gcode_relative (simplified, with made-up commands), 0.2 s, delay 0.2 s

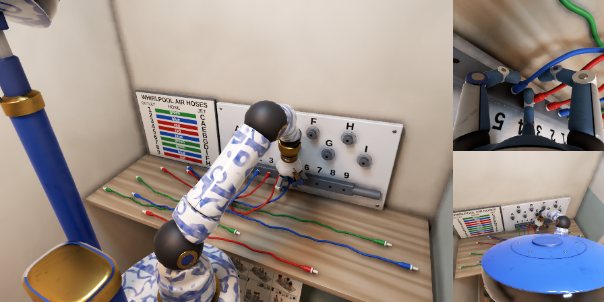R 614 -65 948, 23 8 -97, -23 97 2, 29, tips 0 -22 133, 23 12 133, -18 11 132. Base. Camera -286 -366 1655, 73 46 -50, 49 -87 -7

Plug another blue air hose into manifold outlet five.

G91 G1 X-7.4 Y0.9 Z9.2 A0.0 B-0.1 C-1.0 S27.7
M100 (index) -2.0 -0.6 -0.9
